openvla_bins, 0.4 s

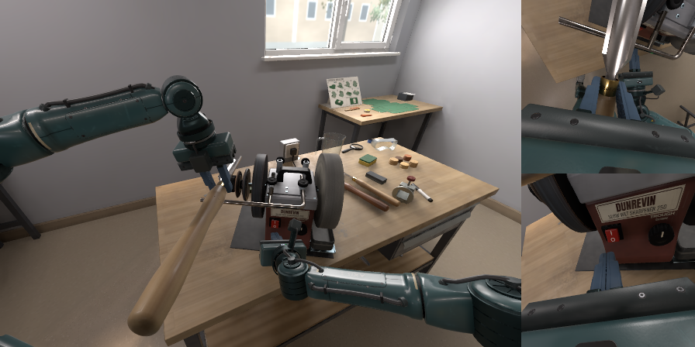R 42 187 636, -12 -11 99, 99 1 12, 0. L -90 31 491, 21 78 59, 98 -14 -17, 26. Base. Head 16 32. Camera 639, 0 -84 -54

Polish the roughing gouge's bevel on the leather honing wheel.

131 118 74 107 94 158 117 128 128 128 128 128 128 0 128 128 128 128 128
